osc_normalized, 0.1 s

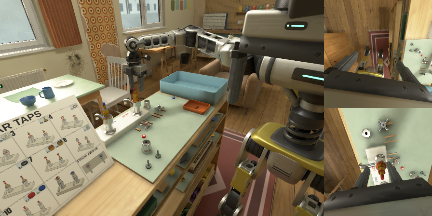R 265 -632 186, 0 0 -100, -32 95 0, 48. L 404 0 389, 0 0 -100, 0 -100 0, 110. Base. Camera 649 60 513, -53 -68 -50, -78 63 -4

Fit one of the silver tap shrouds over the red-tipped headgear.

[-0.109, -0.071, -0.056, -0.003, 0.006, 0.040, 0.12, 0.000, 0.000, 0.000, 0.000, 0.000, 0.000, -1.00, 0.000, 0.000, 0.000]
